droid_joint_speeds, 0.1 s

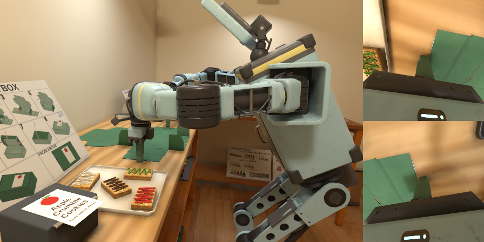R joints 127 47 -108 96 -87 77 -133, 540 -277 12, -1 -1 -100, 1 -100 1, 0. L joints 115 46 -92 99 86 -86 53, 530 246 12, -1 0 -100, 1 -100 0, 0. Torso joints 361. Base. Camera 287 994 326, 13 -97 -22, -99 -15 5

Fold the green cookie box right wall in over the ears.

[0.01, -0.05, 0.02, 0.04, 0.00, 0.01, 0.08, 1.00, 0.00, -0.02, 0.01, 0.02, -0.01, 0.00, 0.05, 1.00, -0.001, 0.000, 0.000, 0.00]
